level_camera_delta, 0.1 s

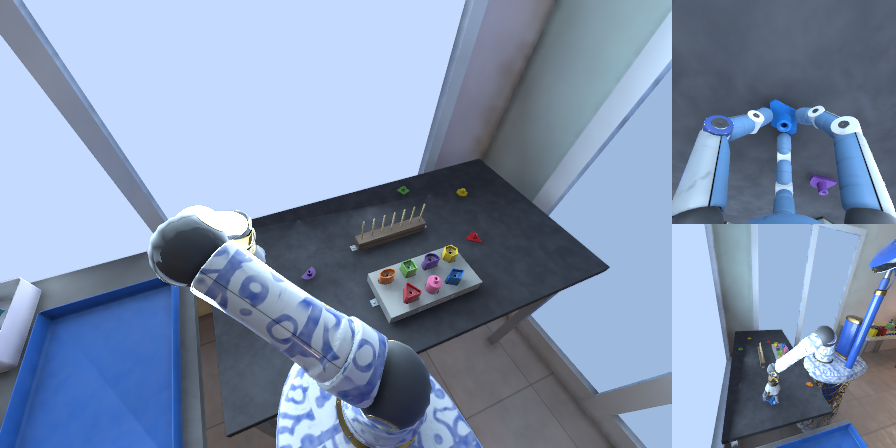R -246 776 456, 0 100 0, 74 0 67, 30, tips 0 -23 146, 20 12 147, -20 11 146. Base. Camera 801, 0 75 66, 100 0 0

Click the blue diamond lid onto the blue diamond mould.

R500499500500500500498t500502500i498499500m502499500
